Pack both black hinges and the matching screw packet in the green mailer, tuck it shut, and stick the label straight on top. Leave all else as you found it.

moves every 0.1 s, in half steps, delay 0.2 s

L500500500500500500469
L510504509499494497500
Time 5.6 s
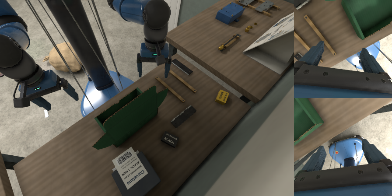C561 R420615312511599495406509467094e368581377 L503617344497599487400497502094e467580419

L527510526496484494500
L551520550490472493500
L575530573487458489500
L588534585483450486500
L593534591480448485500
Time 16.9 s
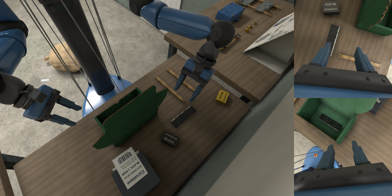C561 R439614296557582496492500400046e372581370 L535621323468588466427500568063e494573397

B514499510
B506500504
hold
hold
hold
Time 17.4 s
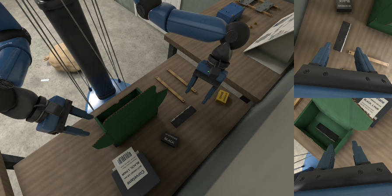C561 R450614289557582498497500400046e379581360 L544622320470588464423500564063e499573392

hold
hold
L492522480496512507500
L483540467490522511500
L481546462487524513500
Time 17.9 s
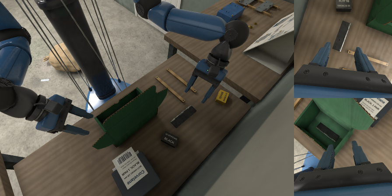C561 R449613290558582498497500400046e379581360 L544621321470588464423500564063e499573392

L480542464487524513500
L488524477491514508500
L496508492
hold
hold
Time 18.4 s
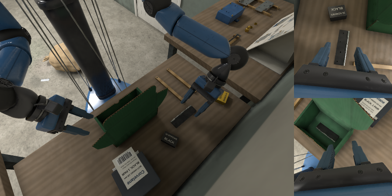C561 R449613290557582498497500400046e379581360 L539632312454581464437499578063e507567384

hold
hold
L496506499
L493516496
L486530491
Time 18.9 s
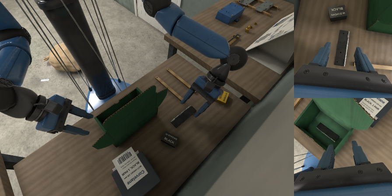C561 R449613290558582498497500400046e379581360 L539632312454581463437500578063e507567385

L483540488
L483544488
L485540489
L492528493
L496518499
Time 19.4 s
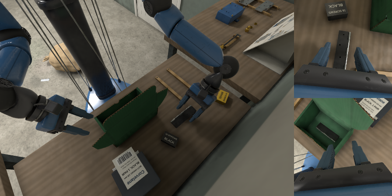C561 R449613290558582498497500400046e379581360 L535641310454581463437499578063e507565382

L498510499
L499506502500500500461
hold
hold
hold
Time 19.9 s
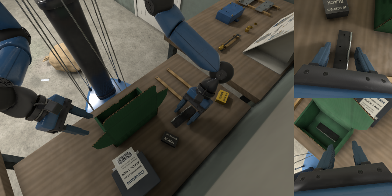C561 R449613290558582498497500400046e379581360 L534645309454581463437500578063e509564380

L497506501
hold
hold
hold
L497484501
L496460507
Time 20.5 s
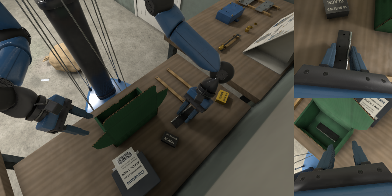C561 R449613290558582498497500400046e379581360 L535645309454581463437500578037e509564380

L493440527499498497500
L485434552499496497500
L470440581501496498500
L453452598502496501500
L431464591500496500500
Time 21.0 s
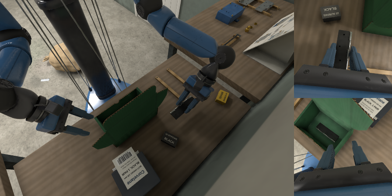C561 R449613289558582498497500400046e379581360 L532632317457582462436501576037e500572390

L411470568497496501500
L392478528499496502500
L382484489499498502500
L384490456
L390496437
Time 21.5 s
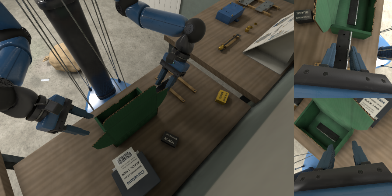C561 R449613290558582498497500400046e379581360 L509624333459582460432502574037e477580410

L396502426499498504500
L403504424
L425504438501500504500
L451504457
L476502477
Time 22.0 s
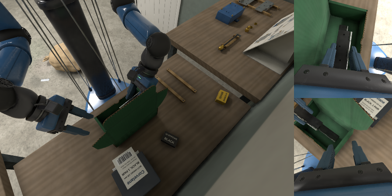C561 R449613290557582498497500400046e379581360 L480624315458581460432501573037e472581412

L492500491
hold
L500498500
hold
L497508495
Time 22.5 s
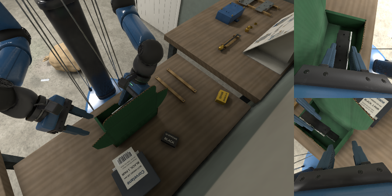C561 R449613290558582498497500400046e379581360 L476624311457581460432500573037e473581409

L494520487
L489540482
L489558482
L492560487
L496552492
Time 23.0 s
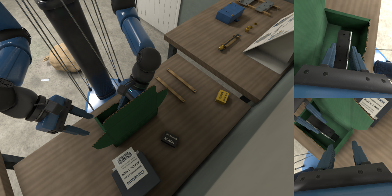C561 R449613290558582498497500400046e379581360 L474631308457581460432499573037e473580407

L499538497
L500526500500500500515
L499512502
L501504503
hold
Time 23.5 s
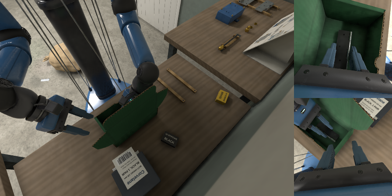C561 R449613290558582498497500400046e379581360 L473642306456581460432500573037e474580404

hold
hold
hold
hold
hold
L502480501
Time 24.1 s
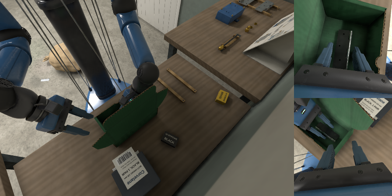C561 R449613290558582498497500400046e379581360 L473643306457581460432500573052e474580404

L504458506
L520436523499498497500
L537426541499496497533
L559436559497494497500
L577458573497494497500
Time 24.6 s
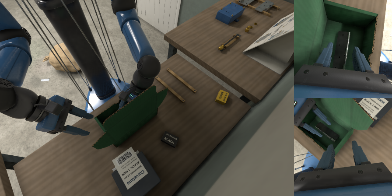C561 R449613289558582498497500400046e379581360 L475634308458581460431500573052e473580407

L589480577499492497500
L597494571499492497500
L604498557500492500500
L609498533502490501500
L609496495506490502500
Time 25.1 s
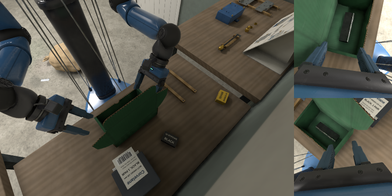C561 R449613290558582498497500400046e379581360 L497624327463581455427504568085e470581417

L605496460505490504500
L589500432504488501500
L568506413502486501500
L531514397500486500500
L496520387500486500500
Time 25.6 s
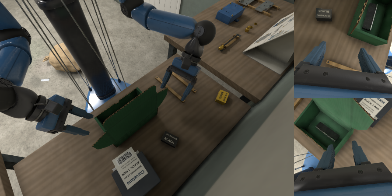C561 R449613290558582498497500400046e379581360 L524623324465581453420500560085e485579404

L473524388500488500500
L462524395498488499500
L464518421499490497500
L474512450
L487506477498498499500
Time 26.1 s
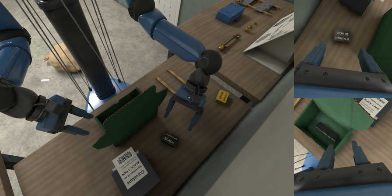C561 R449613290558582498497500400046e379581360 L524629294470581450414499551085e493573387

hold
hold
L500498500
L501500498
L497508495
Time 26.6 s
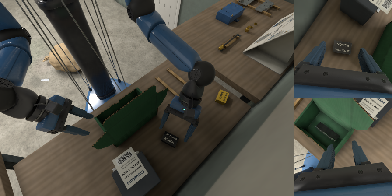C561 R449613290558582498497500400046e379581360 L521631288472581449413500549085e493571383

L496516494
L491530489500498500500
L489542482
L489544482
L492538487500500500461
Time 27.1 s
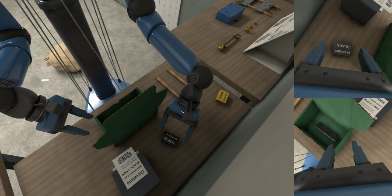C561 R449613290558582498497500400046e379581360 L520634286472581448412500548085e493571381

L496528492
L499518497
L498510499
hold
hold
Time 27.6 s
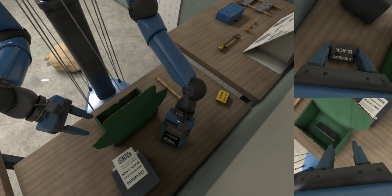C561 R449613290558582498497500400046e379581360 L518644283472581448412500548060e495568376

hold
hold
hold
L503482505
L508462515
